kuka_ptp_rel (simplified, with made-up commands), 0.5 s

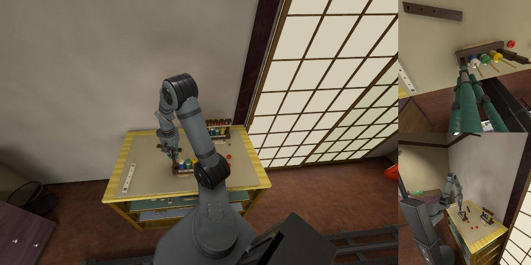R joints 39 -37 27 122 -9 36 -5, 493 -105 171, 0 0 -100, -9 -100 0, 24. Torso joints 829. Base. Camera 3 116 866, 54 -46 -70, -65 -76 0

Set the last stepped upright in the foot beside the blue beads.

PTP_REL {A1 0.64, A2 -0.30, A3 2.48, A4 0.94, A5 2.22, A6 -4.42, A7 0.12}
GRIP(0.3)
